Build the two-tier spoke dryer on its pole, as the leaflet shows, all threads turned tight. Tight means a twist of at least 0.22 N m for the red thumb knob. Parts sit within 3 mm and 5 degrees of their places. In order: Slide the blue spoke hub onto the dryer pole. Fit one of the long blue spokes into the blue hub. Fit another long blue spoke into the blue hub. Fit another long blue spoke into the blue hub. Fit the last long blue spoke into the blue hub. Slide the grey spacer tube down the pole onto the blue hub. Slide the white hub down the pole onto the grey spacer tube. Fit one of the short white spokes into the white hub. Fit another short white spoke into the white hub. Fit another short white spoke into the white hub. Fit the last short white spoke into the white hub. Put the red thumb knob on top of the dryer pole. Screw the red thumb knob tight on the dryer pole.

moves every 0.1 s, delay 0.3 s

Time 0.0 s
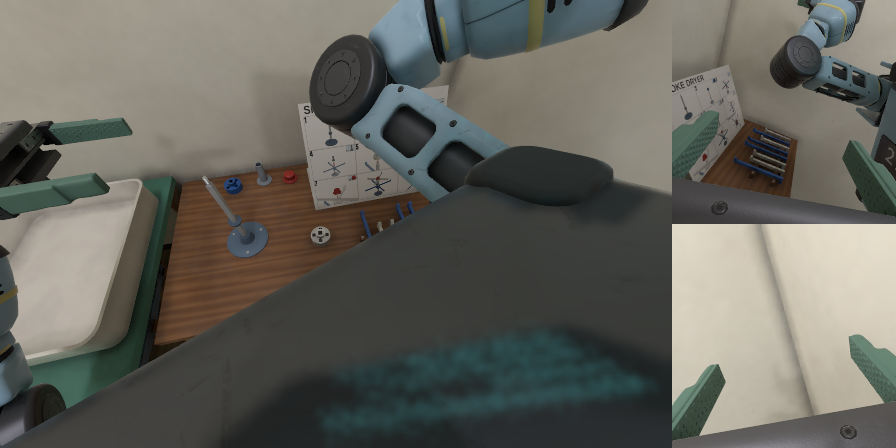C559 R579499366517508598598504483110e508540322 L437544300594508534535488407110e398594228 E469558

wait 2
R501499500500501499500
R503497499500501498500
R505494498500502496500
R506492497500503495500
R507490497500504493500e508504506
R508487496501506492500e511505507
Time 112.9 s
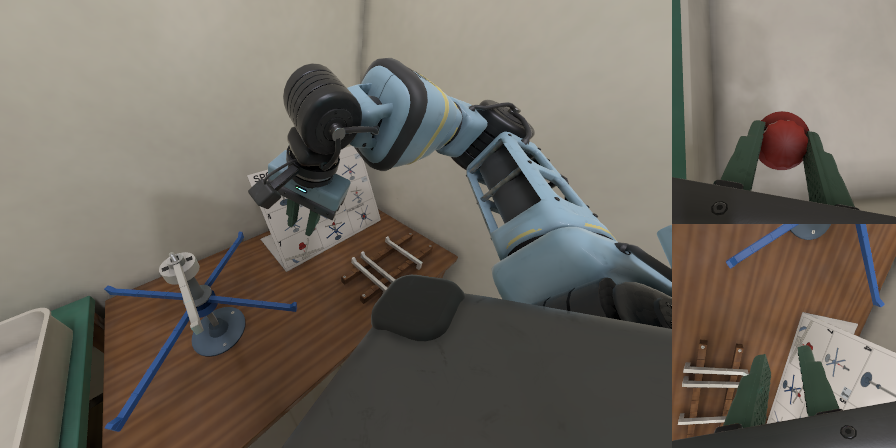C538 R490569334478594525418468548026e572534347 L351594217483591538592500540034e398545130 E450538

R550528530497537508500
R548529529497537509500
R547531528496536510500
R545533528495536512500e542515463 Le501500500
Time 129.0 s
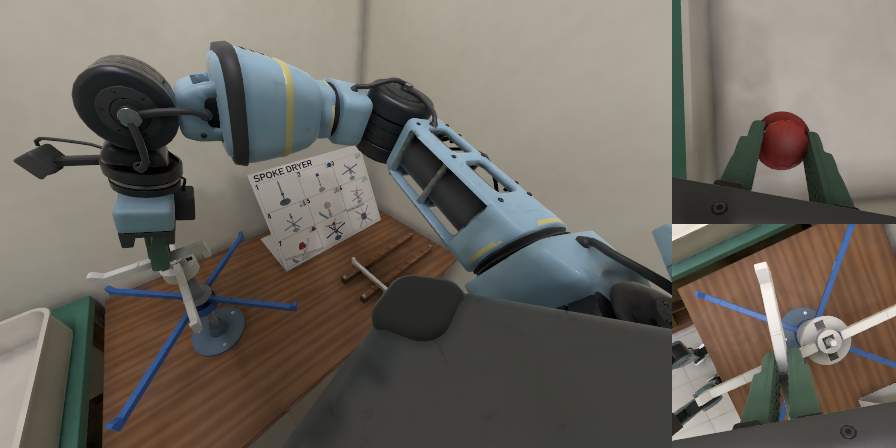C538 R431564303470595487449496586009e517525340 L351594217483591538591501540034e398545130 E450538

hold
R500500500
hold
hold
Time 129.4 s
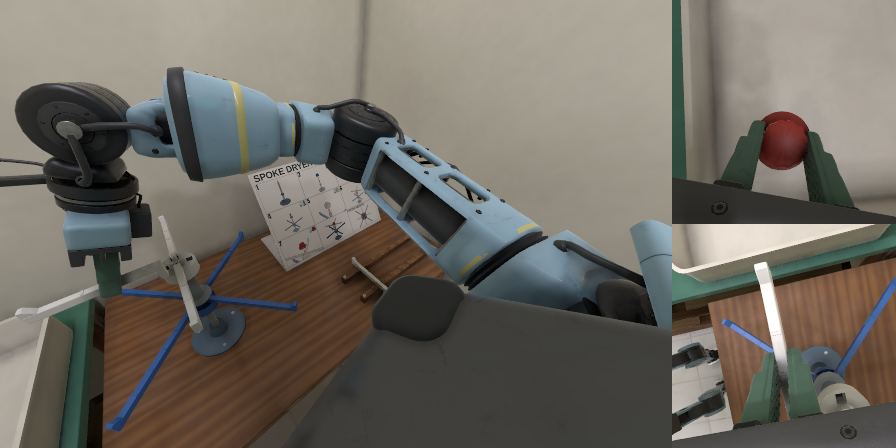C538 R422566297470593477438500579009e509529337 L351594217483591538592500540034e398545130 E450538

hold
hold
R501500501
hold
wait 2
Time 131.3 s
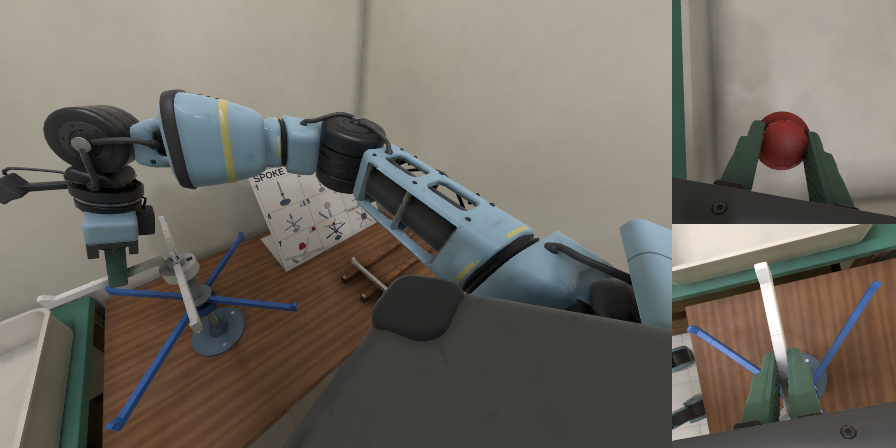C538 R415573306470592476438500578009e505533335 L351594217483591538591500540034e398545130 E450538

R500504500
R500508500
R500508500
R500505500500500500517
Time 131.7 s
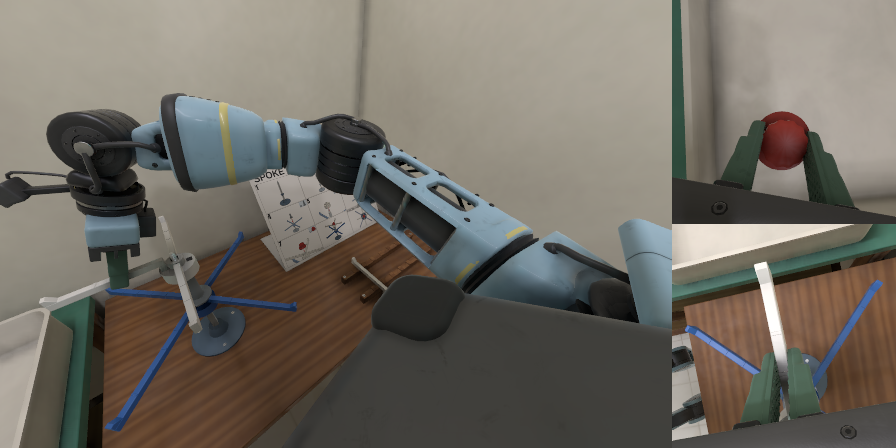C538 R415574306470592476438500578009e505534335 L351594217483591538591500540034e398545130 E450538

R500503500
hold
hold
hold
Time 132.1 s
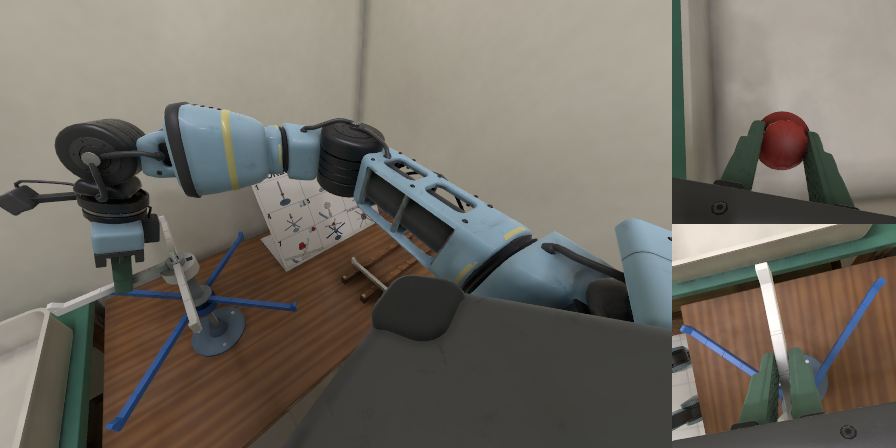C538 R415577306470592476438500578025e505535336 L351594217483591538591500540034e398545130 E450538

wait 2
R502491501500501500500
R505482504502503500500
R514475509505509499500
R524473516509515499500
R536473524512521501500
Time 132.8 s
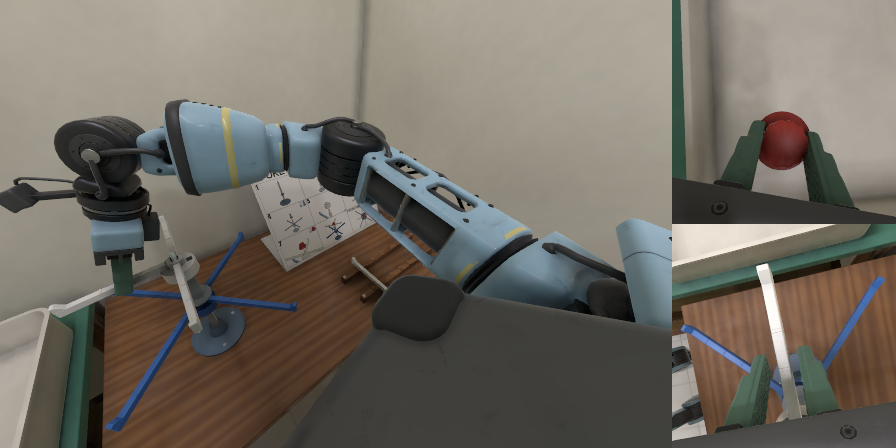C538 R416573307469593478440499580026e507533336 L351594217483591538592500540034e398545130 E450538

R545477529514526502500
R549488529511527502500e544478511
R551500528507526501500
R552514526501523500500
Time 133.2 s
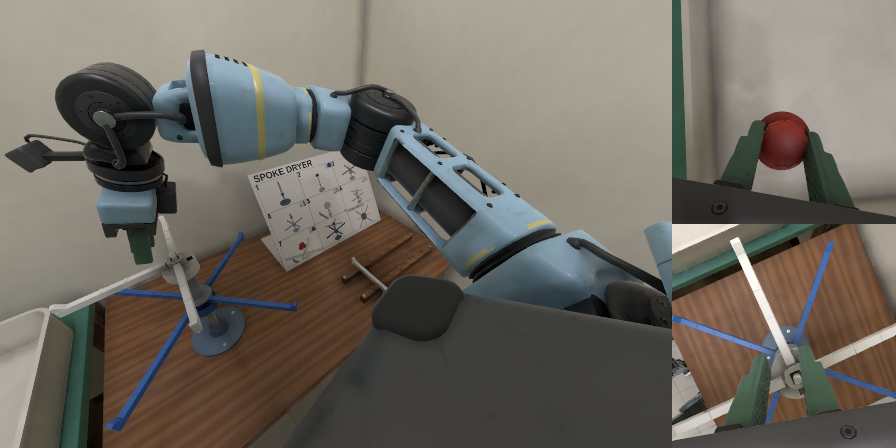C538 R428563314466594499461487591026e515525339 L351594217483591538592500540034e398545130 E450538

R552524524498521500500
R552529523496520500500
R552529523496520500500
R552529523496520500500e550518504
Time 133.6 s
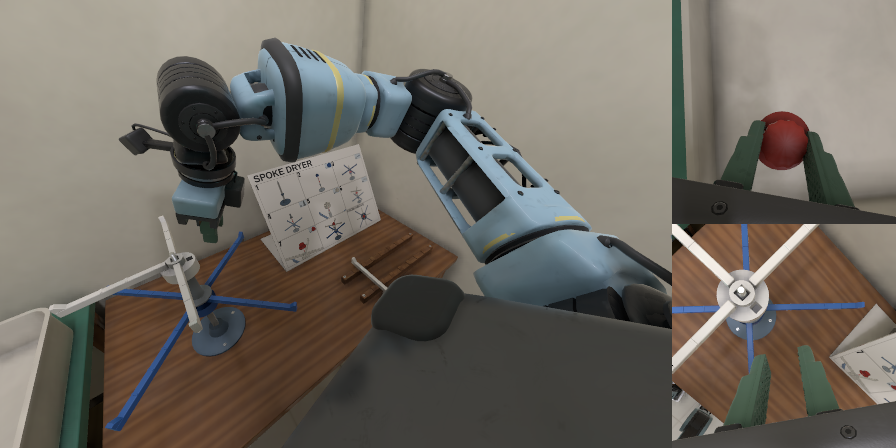C538 R453566327469593519501480598026e541522346 L351594217483591538592500540034e398545130 E450538

R552530522496520500500e551518500
R552530521496520500500
R552531521496520500500
R551533519496519500500
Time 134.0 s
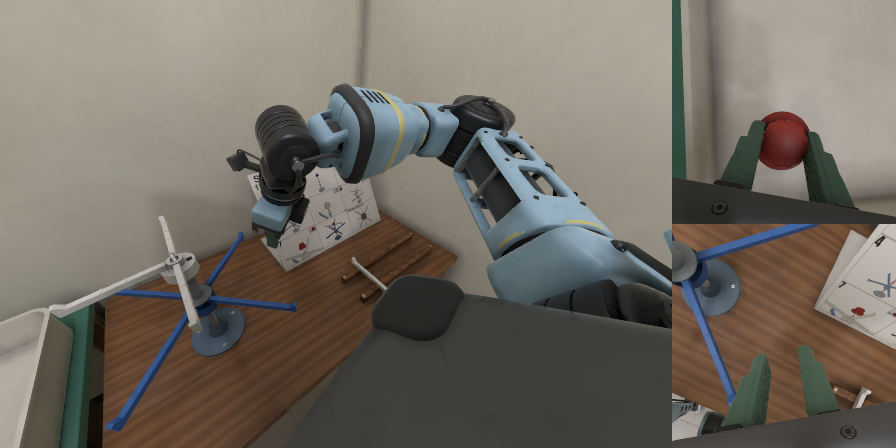C538 R476579337474594522531486594026e563531348 L351594217483591538592500540034e398545130 E450538

R550536516496517500500
R548538513495516500500
R547540511494515500500
R546539511494515500500
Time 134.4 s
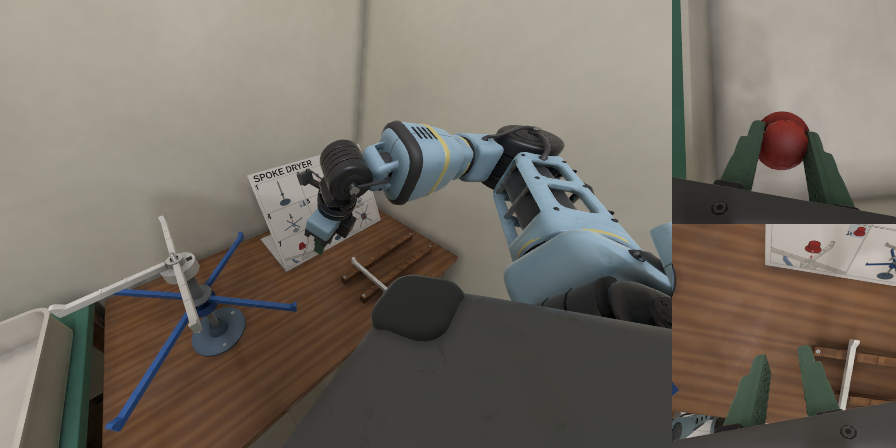C538 R498594346480595523556492582026e585542344 L351594217483591538592500540034e398545130 E450538

R544537510495514500500
R537531508496512499500
R528524506497509499500
R514513503
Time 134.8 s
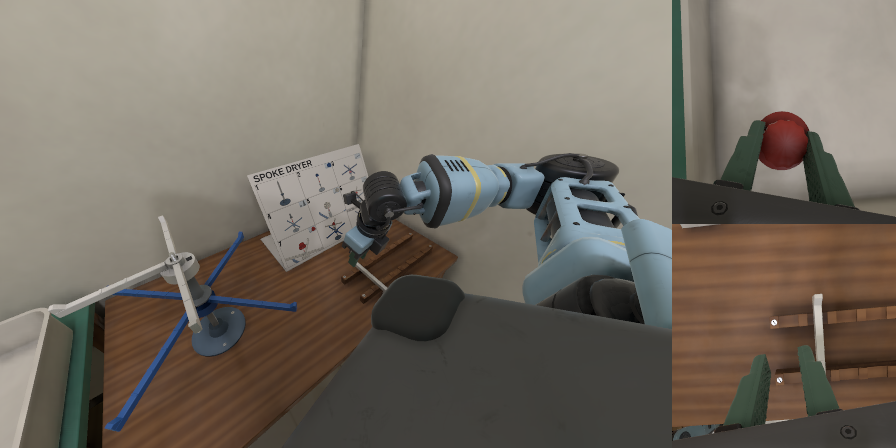C538 R516609350484597519572498570026e599548336 L351594217483591538592500540034e398545130 E450538

R504504501
R500500500500500500500
hold
hold
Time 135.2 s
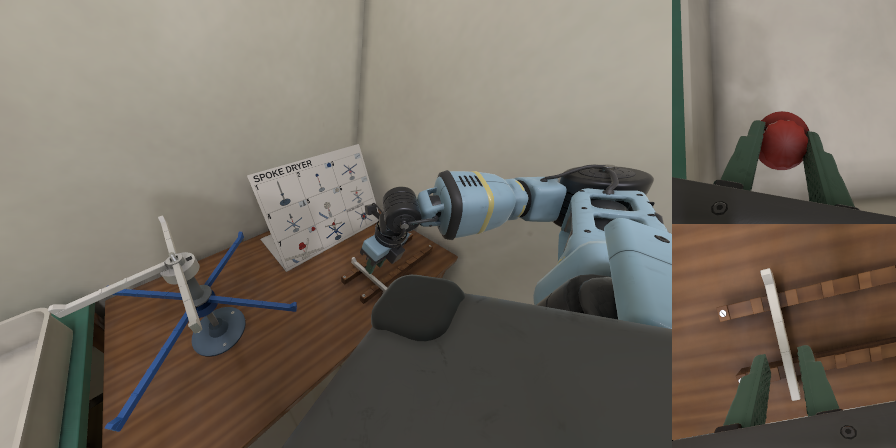C538 R526618352487598517579500562026e608550329 L351594217483591538591500540034e398545130 E450538

hold
R499499500
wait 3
R500507500
R499513500
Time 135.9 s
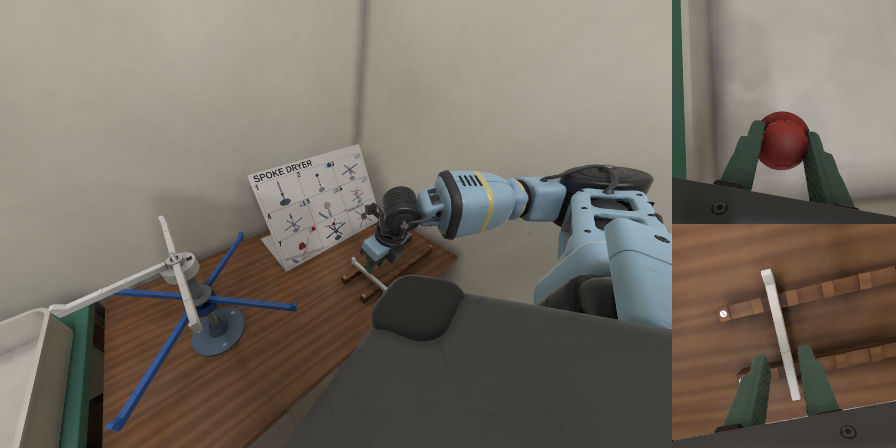C538 R526618352487598517579500562026e608550329 L351594217483591538591500540034e398545130 E450538

R499516500
R499516501
R500517501
R499517501
R499513500
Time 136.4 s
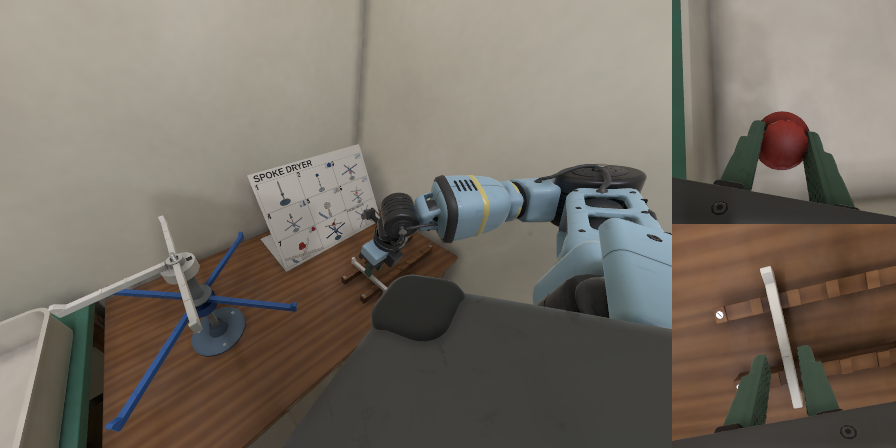C538 R526623352487598517579500562026e606550331 L351594217483591538591500540034e398545130 E450538

R500508500
R500504500
hold
hold
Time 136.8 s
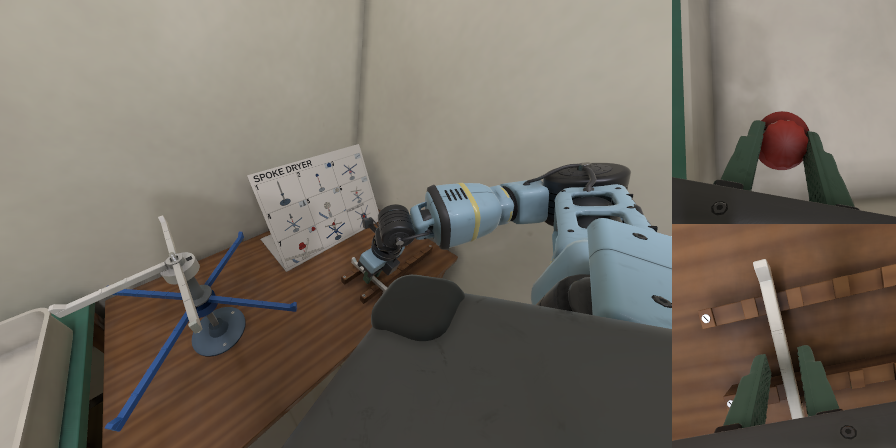C538 R526629353487598517579500562026e604550332 L351594217483591538591500540034e398545130 E450538

R500500500500500500474
hold
hold
hold
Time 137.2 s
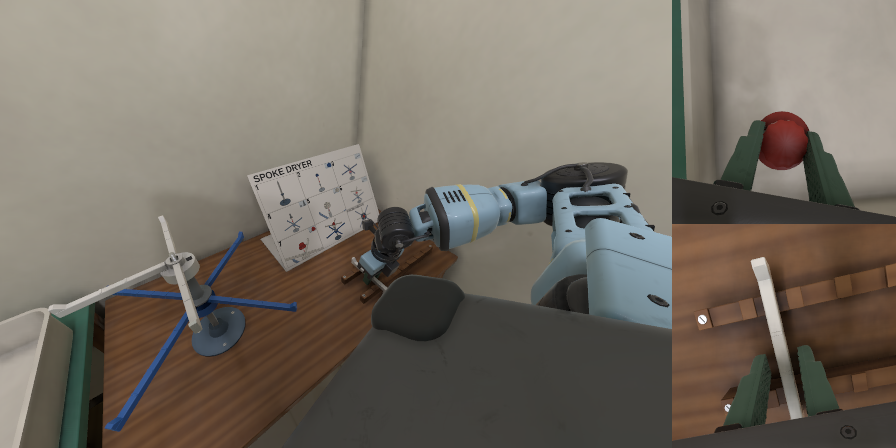C538 R526630353487598517579500562019e604550332 L351594217483591538591500540034e398545130 E450538

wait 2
R500491500
R498481500500501500500
R491473500500505502500
R483468500501510503500
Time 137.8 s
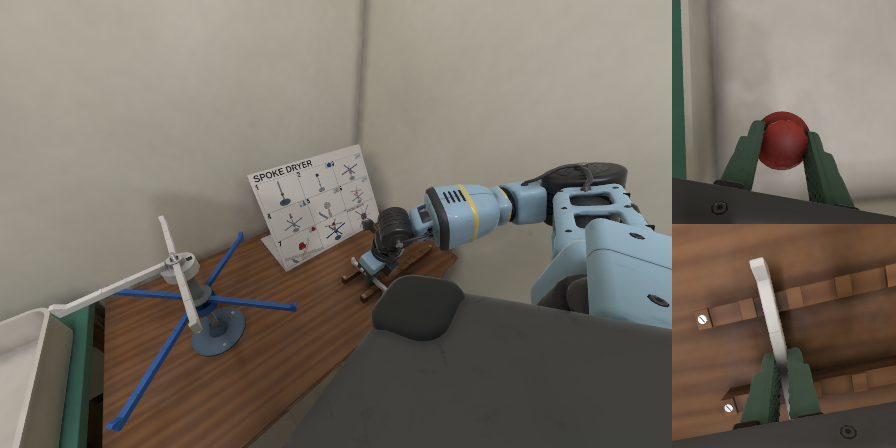C538 R526630353487598517579500562009e604550332 L351594217483591538591500540034e398545130 E450538

R469465499501517506500
R457465499501523508500
R450465499501527510500e461488525 Le499500500
R447466498501529511500e455483525
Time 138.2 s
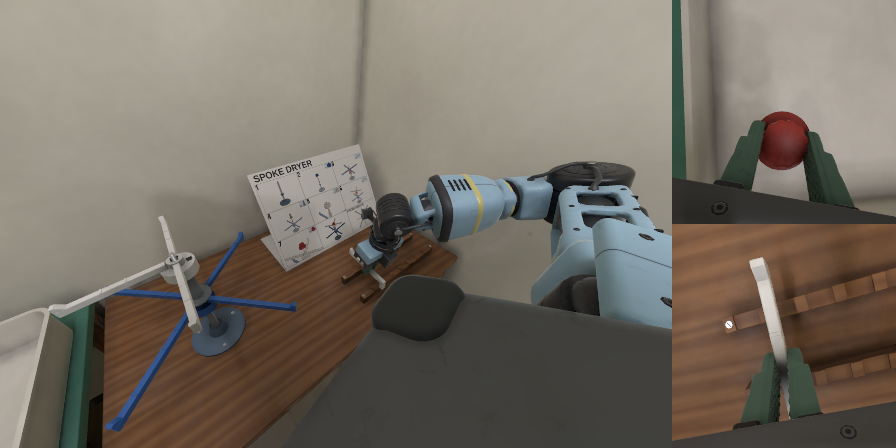C538 R522619353486597519583502555009e604549333 L351594217483591538591501540034e398545130 E450538

R446465498499528512500e452480522 Le499499500
R446466498497527512500
R447464498495527510500
R447464496493525509500
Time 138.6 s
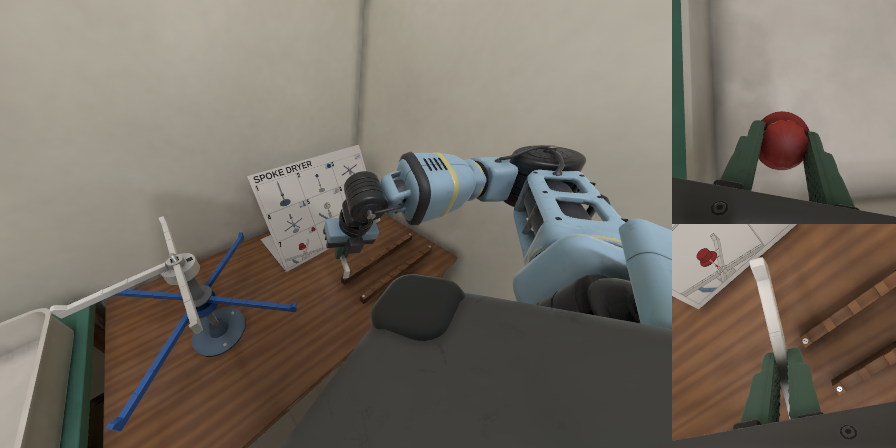C538 R497603352480594527597517515009e582543345 L350595217483591538591501540034e398545130 E450538

R447466495492524508500
R448468494491524505500
R448470490491524499500e435475495
R450473486491524493500
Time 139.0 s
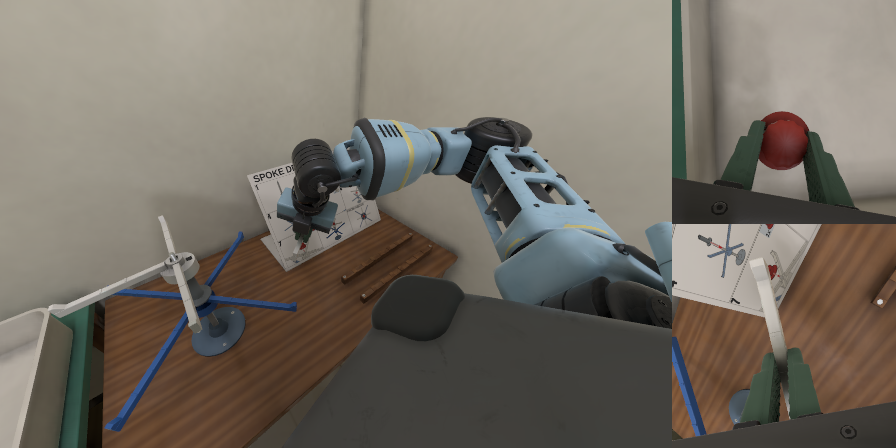C538 R474586350477593527592530475009e560534349 L351594217483591538591501540034e398544130 E450538

R454477483493522489500
R459482482494519486500
R465484484495516486500
R470486486496514488500
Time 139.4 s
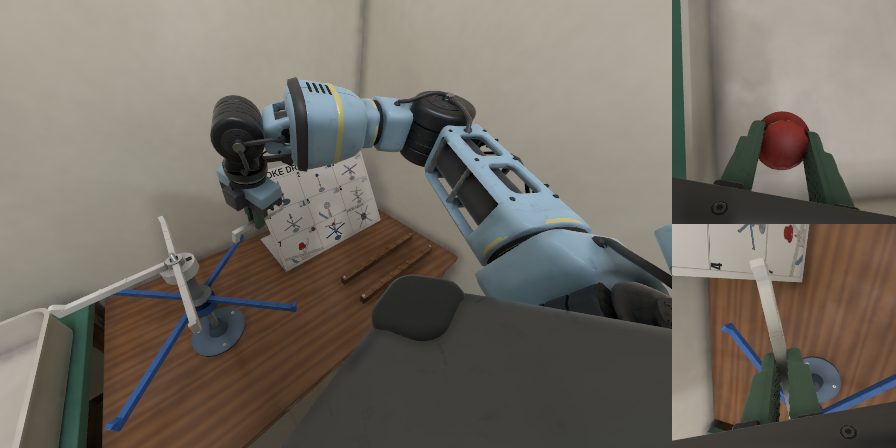C538 R455575346487597521579523444009e537526347 L351594217483591538591501540034e398545130 E450538

R480490491498510492500e463493474
R492496496e484493487
hold
R501500501500500500500
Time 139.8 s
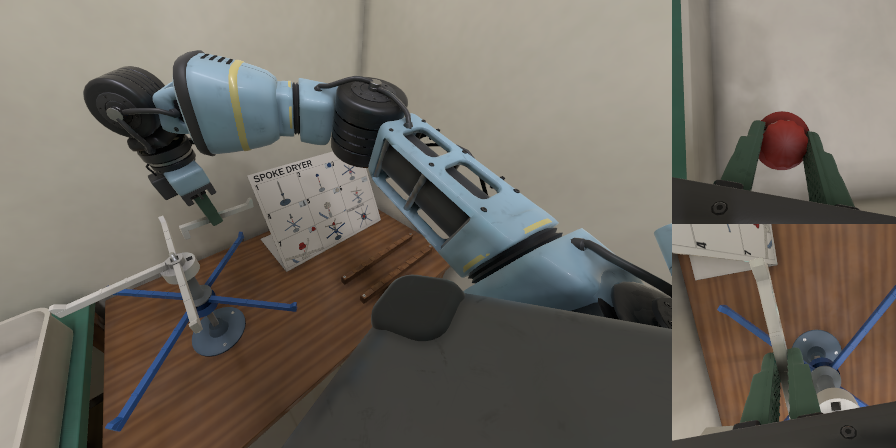C538 R439568339512598513565502424009e509522334 L351594217483591538591500540034e398545130 E450538

hold
hold
R507502494
R517503485e517491508
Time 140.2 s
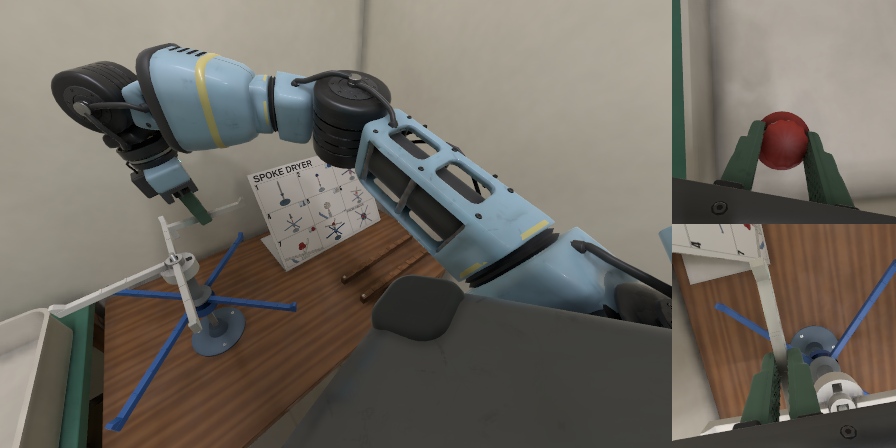C538 R437567338516598512562500422009e504520331 L350594217483591538592501540034e398545130 E450538

R521504481e520488508
R518504483e515492506
R510507490
R502508496
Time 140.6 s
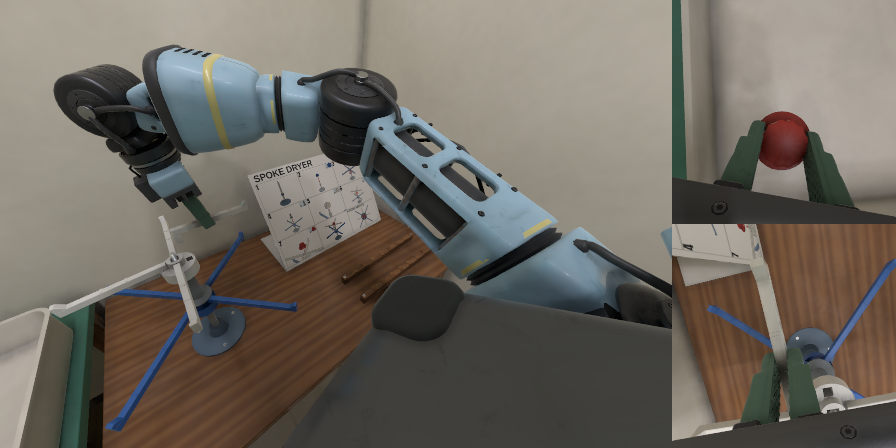C538 R441568334515598512562500422009e510517333 L351594217483591538592500540034e398545130 E450538

R499509498
R499508499
R499507499
R500506500
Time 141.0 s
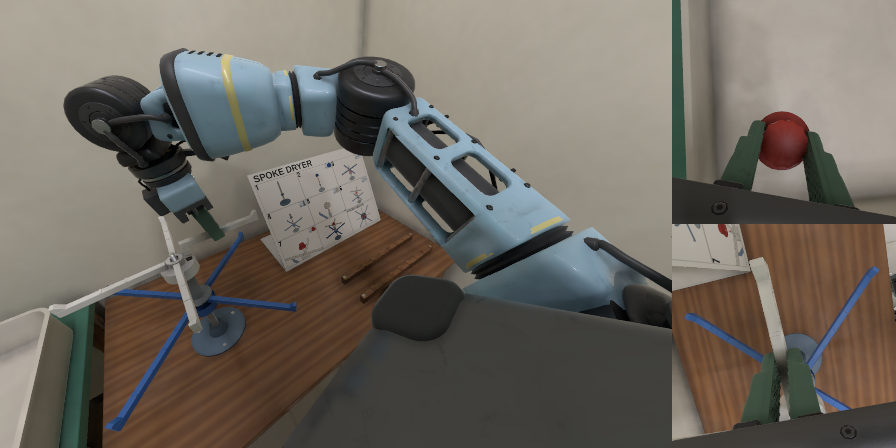C538 R445570330516598512562500422009e512517334 L351594217483591538591500540034e398545130 E450538

R500504500
R500502500
hold
hold
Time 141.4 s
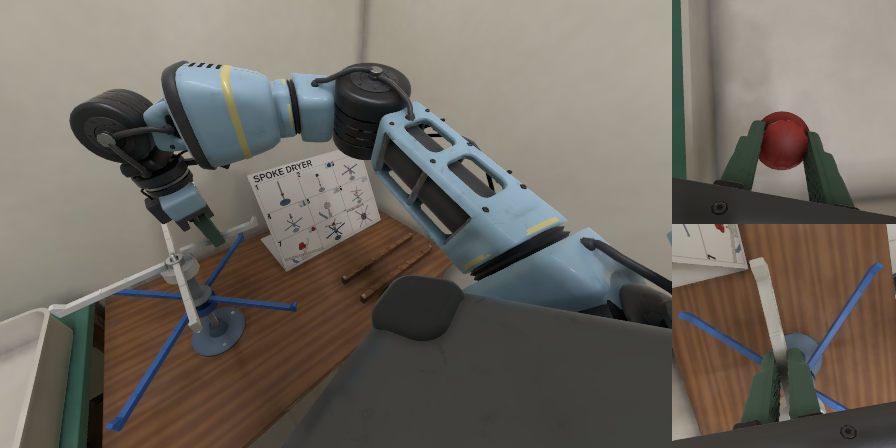C538 R445574330516598512562500422009e512519335 L351594217483591538591500540034e398545130 E450538

hold
R500504500
R500507500
R500508500
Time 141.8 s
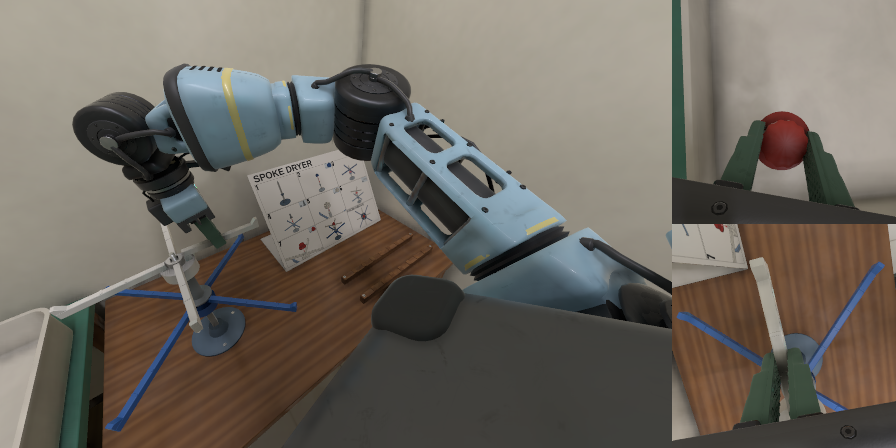C538 R444574329516598512562500422009e512519335 L351594217483591538591500540034e398545130 E450538

R499506500500500500517
hold
R500501500
hold
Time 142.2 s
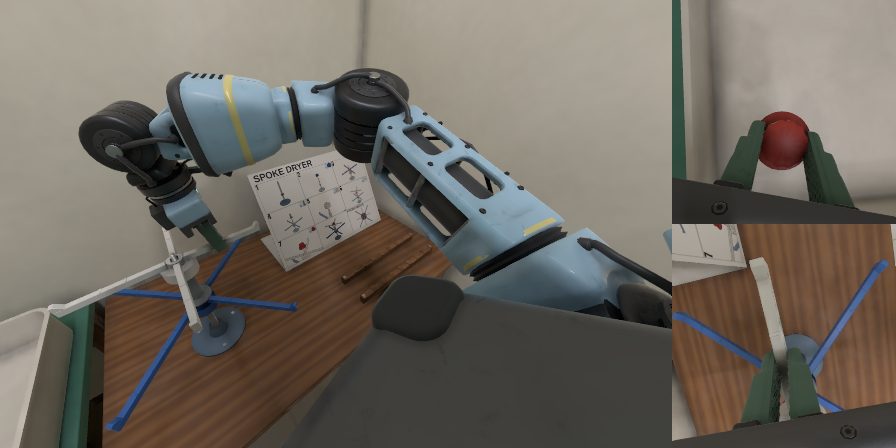C538 R444577329516598512562500422012e511520335 L351594217483591538591500540034e398545130 E450538

hold
hold
R501492501500499501500 L509496509500496499500
R502484502500497501503 L519491520500492499500
R507480504500492503500 L528487529499489498500
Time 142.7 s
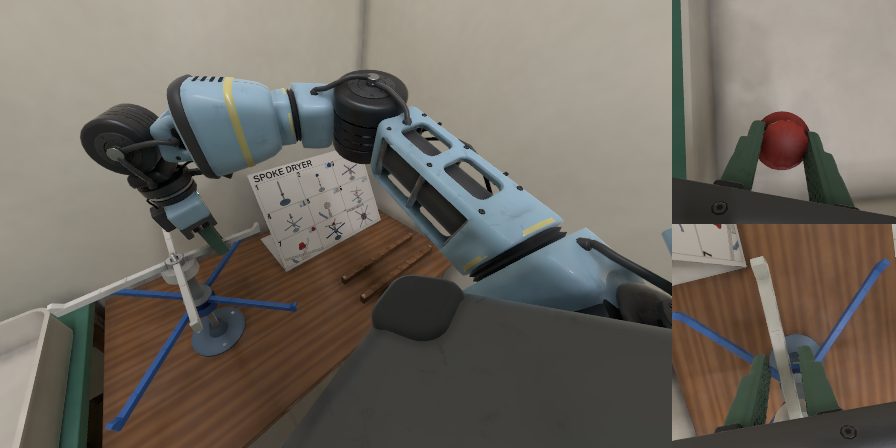C538 R444577329516598512562500422026e511520335 L351594217483591538591500540034e398545130 E450538

R512481507500485506504 L533484535499487498500
R518483511502476510500 L537483539500486498500
R522486514503470511503 L538483540500485497500
R525488515505467510500 L538482540500484497500
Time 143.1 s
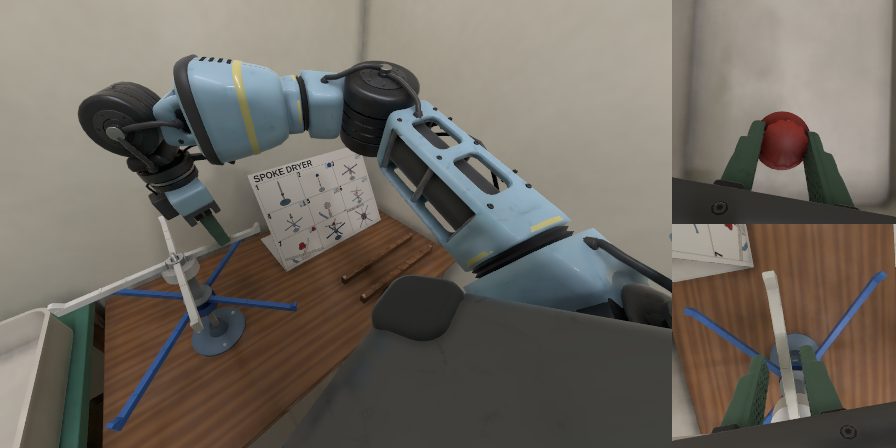C538 R447569331509599514571503430030e518517338 L361589229480592534584499554034e395542137 E450538

R526490514507467509504 L538482541501484498500
R528491513509466505500e550505509 L538483540501486499500e493484548
R529491513510466501503 L538483540500488499500e497480552
R530493512511466498500 L538484540499490500500
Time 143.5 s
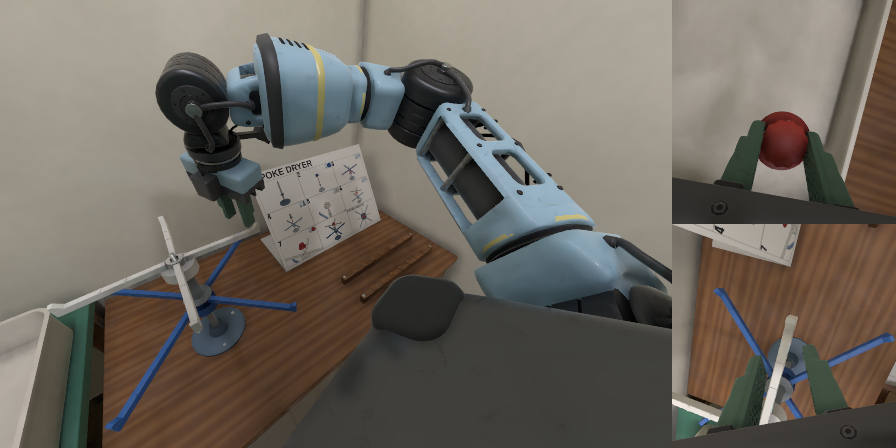C538 R458564337485597520594521472037e540519345 L378581246475592529569496572034e389538155 E450538

R531494512513466497504 L538485541499492500500
R531495513514467497500 L538485541499492500500
R531494514514467498503 L538483541499492501500
R531493515514468499500 L538485541500492501500e520482556
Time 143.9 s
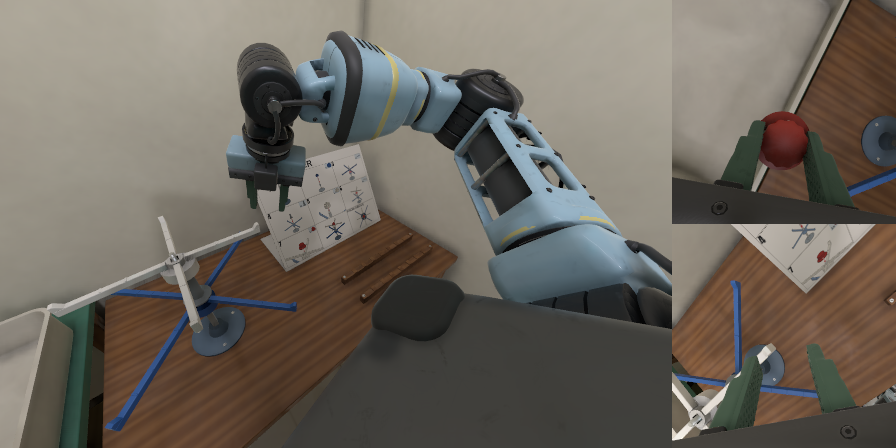C538 R471560343473593526595520525044e559522347 L394574264471593524557497582034e389530178 E450538

R529493514514470500500 L538487541500491501500
R524494512513474500500 L538489541500489501500
R518496509510481500500 L538491541500487501500
R510498505506490500500 L537493541500485502500
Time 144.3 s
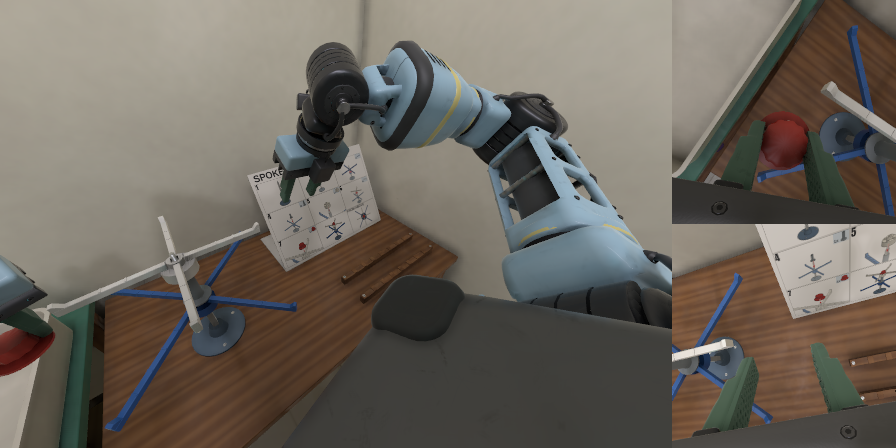C538 R483558348462588530575510565047e574528345 L409568280468593520548498588034e395525197 E450538

R503499502502497500503 L535494539500485502500
R500500500 L530496532500487502500
L522497523500490502500
L512498512
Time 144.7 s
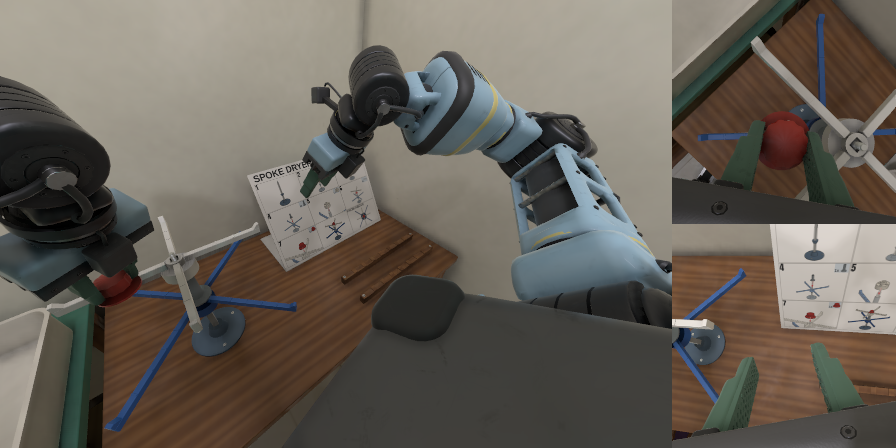C538 R489556352455583531558501582048e587535342 L427564300462592510526500597034e414520226 E450538

L504499504501499501500
L499500500501500500500
hold
hold
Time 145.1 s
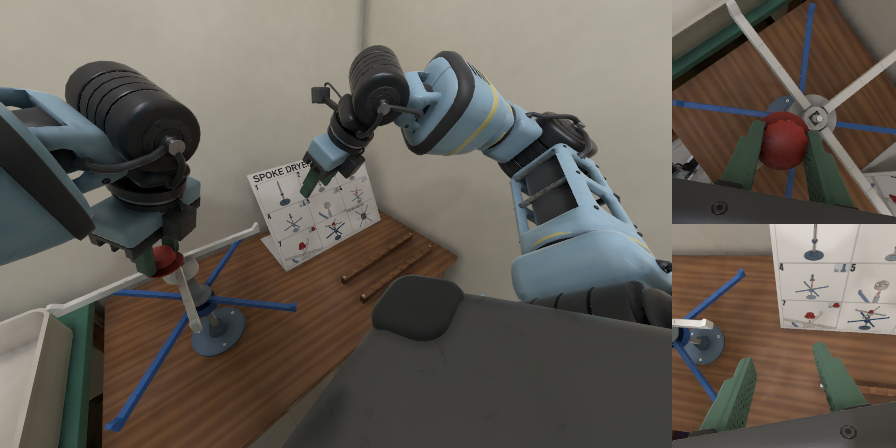C538 R489556351455584531558501581050e587535342 L433563307459591507517500599034e424519234 E450538

hold
L494502512
L491502517499499500500
L495502511
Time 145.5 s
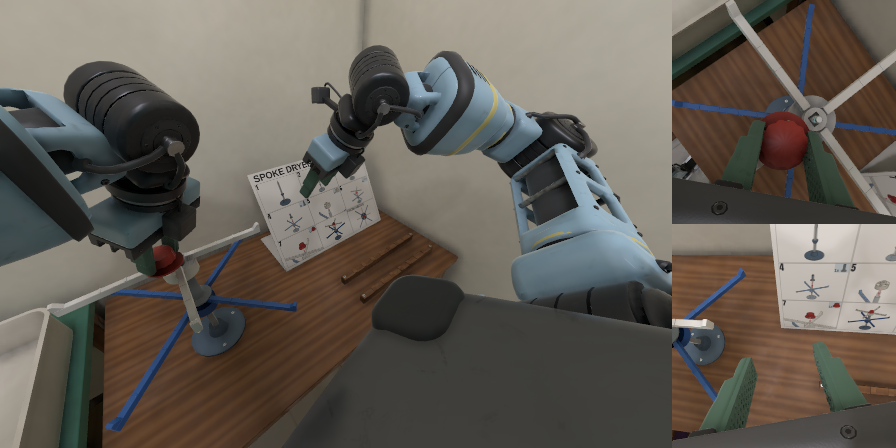C538 R489556351455584531558501581050e587535342 L433563307459591507517500599034e423520234 E450538

hold
hold
hold
hold
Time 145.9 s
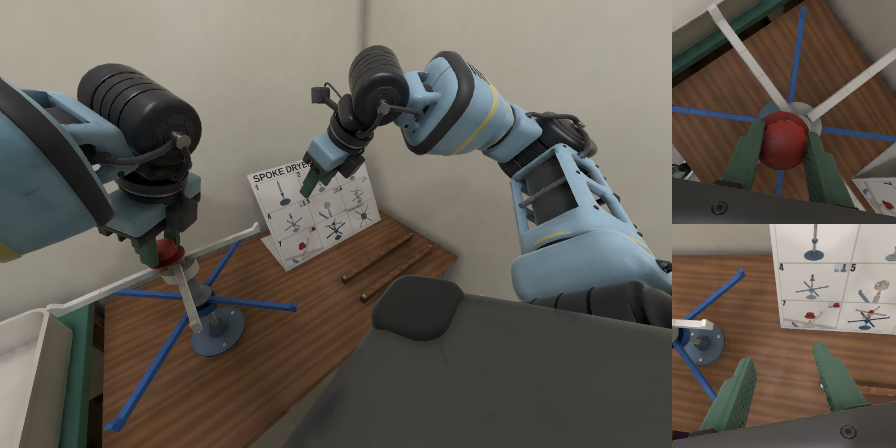C538 R489556351455584531558501581050e587535342 L430564312459591506516501599034e427521237 E450538

L498500498 B500500498
L495499496500499500500 B500500494
L492499493500498500500 B500500490
L491500491500497500500 B500500487
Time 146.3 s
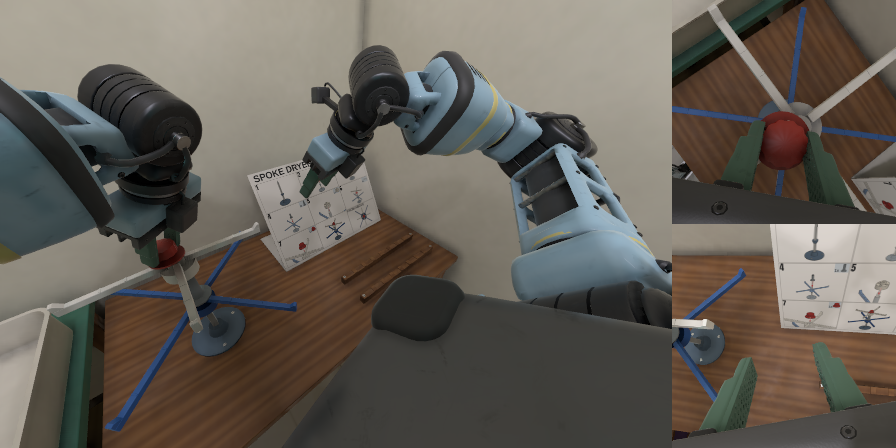C538 R489556351455584531558501581050e587535342 L430564311459591506516501599034e426521236 E450538

L489500489500496500500 B500500485
L487500487500496500500 B500500482
L486500486500496500500 B500500480
L485500485500496500500 B500500479
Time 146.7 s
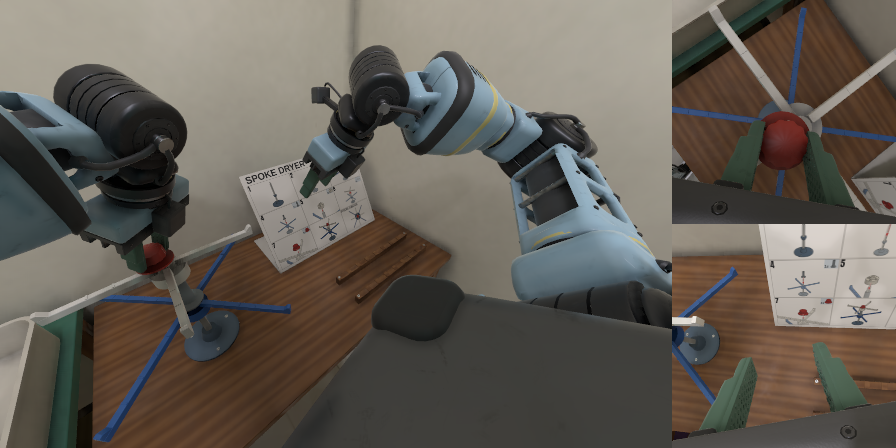C538 R489556351455584531558501581050e587535342 L426564308459591505512500599034e422521234 E450538

L485500485500496500500 B500500479
L486500485500496500500 B500500479
L488500486500496500500 B500500480
L489500487500496500500 B500500483
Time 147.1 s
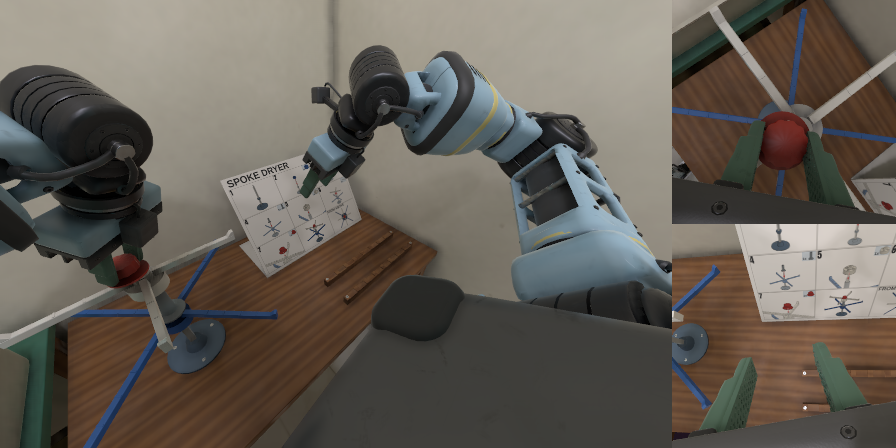C538 R489556351455584531558501581050e586535343 L421564302459591503506500600034e418520229 E450538

L491500489499497500500 B500500486
L493500491499498500500 B500500488
L495500494500498500500 B500500491
L498500497
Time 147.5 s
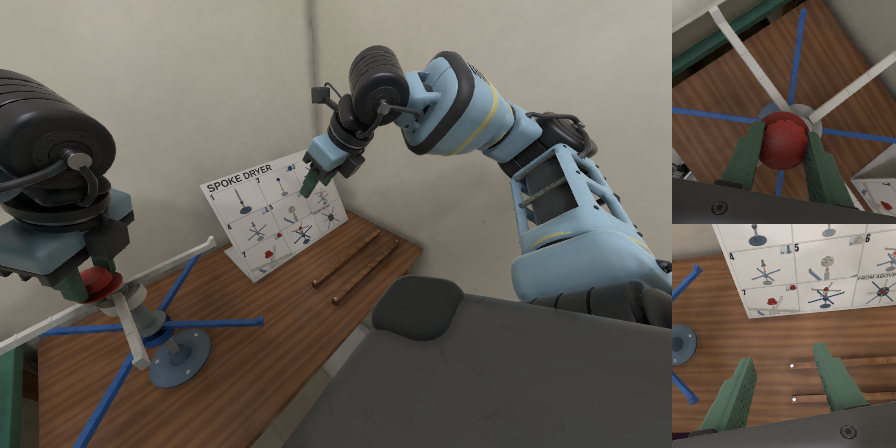C538 R489556351455584531558501581050e587535342 L415564295459591500500500600034e412520224 E450538

hold
hold
hold
hold
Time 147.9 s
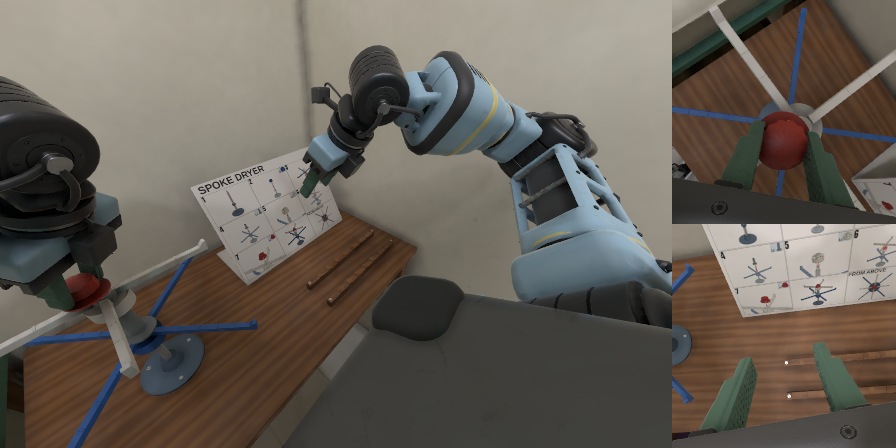C538 R489556351455584531558501581050e587535342 L414564294459591499498500600034e411520223 E450538

L496501506e504497503
L492502512e509493507
L492502513e508496506
L494503509e505499505
L497504505e501504503
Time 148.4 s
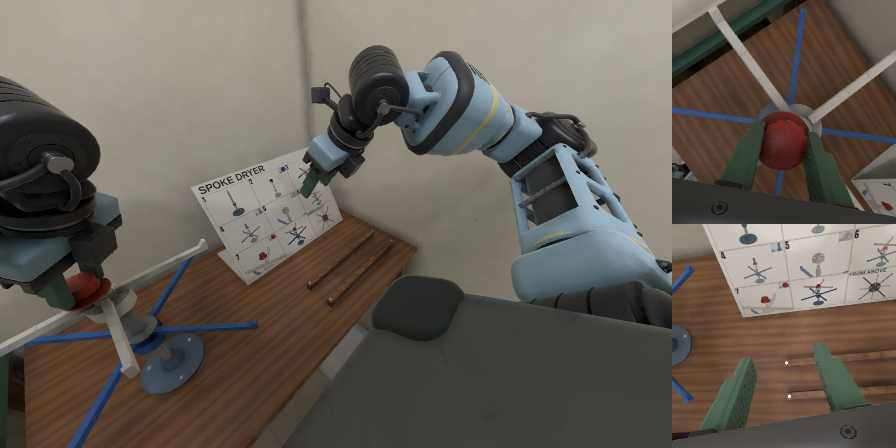C538 R489556351455584531558501581050e587535342 L413564295459591499498500600034e413519224 E450538

L499504501e499503500
L500507500
L500507500
hold
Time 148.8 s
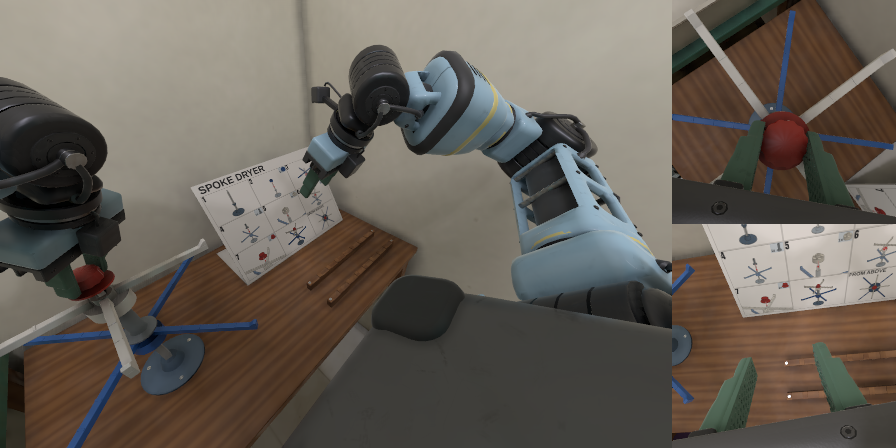C538 R489556351455584531558501581050e587535342 L411566299459591499498500600034e414519225 E450538

hold
hold
L500502500
L500504500
